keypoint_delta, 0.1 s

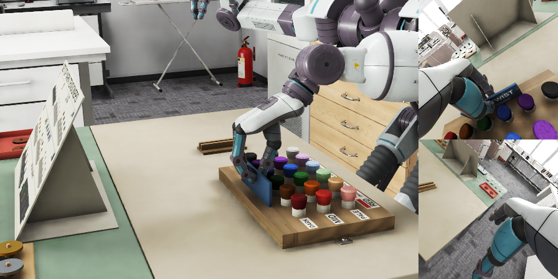R 20 210 2046, 0 100 0, -83 0 -55, 119, tips 21 -14 152, 30 130 154, 6 130 155. L 77 444 1181, -7 100 -4, 94 8 32, 3, tips 21 -44 153, 34 -67 154, 9 -68 154. Base. Camera 1366, -1 30 95, 100 4 0

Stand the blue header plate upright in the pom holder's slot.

R500500500t500500500i500500500m500500500 L500502500504499502496499499t500501500i500499500m500499500
